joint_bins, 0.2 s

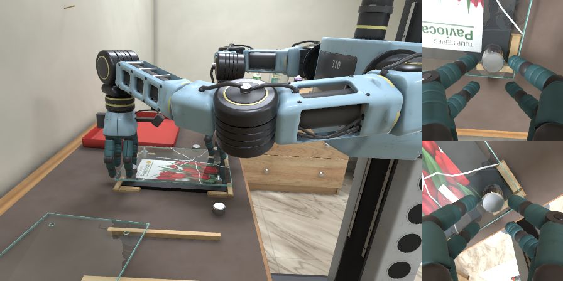R joints 85 34 -87 124 86 -92 -142, 344 -62 817, 0 0 -100, -61 -79 0, 33, tips 19 -25 131, 19 25 131, -19 24 131, -19 -25 131. L joints 78 10 -69 57 -111 99 138, 579 64 817, 0 0 -100, -8 100 0, 33, tips 18 25 131, 19 -25 131, -19 -24 131, -19 24 131. Torso joints 562. Base. Camera 409 670 1118, -4 -94 -35, -100 2 7

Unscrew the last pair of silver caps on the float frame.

129 124 127 121 129 129 215 76 128 128 128 128 128 128 128 128 128 128 128 128 130 128 122 131 134 125 45 76 128 128 128 128 128 128 128 128 128 128 128 128 127 128 128 128
